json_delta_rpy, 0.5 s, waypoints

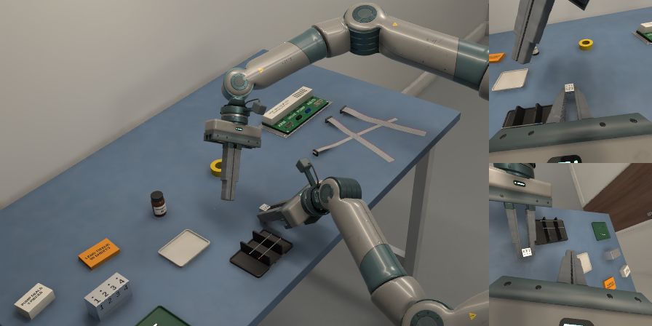R 757 -303 111, 22 67 -71, 85 22 47, 1. L 667 -321 23, 53 -59 -62, -74 -67 0, 20. Camera 815 817 1030, -7 -80 -60, -99 14 -6

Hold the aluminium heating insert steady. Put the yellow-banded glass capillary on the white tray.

{"right": {"position": {"x": 49.3, "y": 18.5, "z": -24.0}, "rotation": {"roll": -25.1, "pitch": -5.8, "yaw": 29.0}, "grip": 0.04}, "left": {"position": {"x": 0.0, "y": -0.1, "z": -0.4}, "rotation": {"roll": -0.1, "pitch": 0.0, "yaw": 0.0}, "grip": 0.13}}
